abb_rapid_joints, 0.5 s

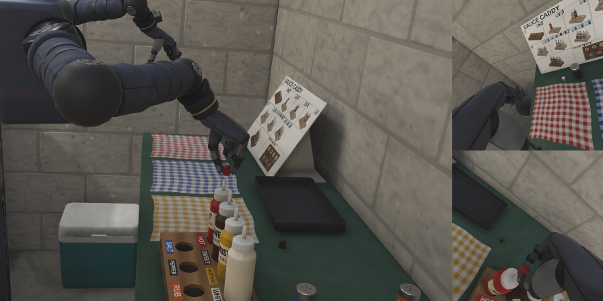R joints 116 88 -121 141 -129 73 -106, 407 -332 216, 0 0 -100, 97 -25 0, 3, tips 16 35 124, 16 60 125, 7 46 62, -10 43 56, -22 42 51. L joints 59 88 -44 132 67 -85 63, 430 375 303, 0 0 -100, -94 -34 0, 96, tips 15 12 123, 21 -106 124, 4 -106 125, -13 -107 122, -28 -104 102. Torso joints 791. Base. Camera 33 -1267 605, 35 88 -33, 94 -34 9
T_ROB_R: MoveAbsJ [115.9,88.3,-121.2,141.0,-128.9,73.3,-106.4], vmax, fine, tool0;
T_ROB_R: g_MoveTo 2.9;
T_ROB_R: Set_thumb [15.9,34.7,123.9];
T_ROB_R: Set_index [16.3,59.7,125.0];
T_ROB_R: Set_middle [6.5,45.6,62.4];
T_ROB_R: Set_ring [-10.0,42.8,56.0];
T_ROB_R: Set_little [-22.1,42.1,50.6];
T_ROB_L: MoveAbsJ [59.4,88.2,-44.3,132.5,66.6,-84.7,62.8], vmax, fine, tool0;
T_ROB_L: g_MoveTo 96.0;
T_ROB_L: Set_thumb [15.1,12.0,123.1];
T_ROB_L: Set_index [21.1,-105.7,124.2];
T_ROB_L: Set_middle [4.0,-106.2,125.3];
T_ROB_L: Set_ring [-12.5,-106.9,121.5];
T_ROB_L: Set_little [-28.1,-104.4,102.2];
Set_torso [791.0];
Set_base [0.0,0.0,0.0];

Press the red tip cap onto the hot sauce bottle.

T_ROB_R: MoveAbsJ [115.4,89.3,-121.5,141.5,-129.8,72.9,-106.7], vmax, fine, tool0;
T_ROB_R: g_MoveTo 0.0;
T_ROB_R: Set_thumb [17.8,47.7,119.8];
T_ROB_R: Set_index [17.6,47.6,120.3];
T_ROB_R: Set_middle [6.5,45.6,62.3];
T_ROB_R: Set_ring [-10.1,43.1,56.0];
T_ROB_R: Set_little [-21.7,42.1,50.5];
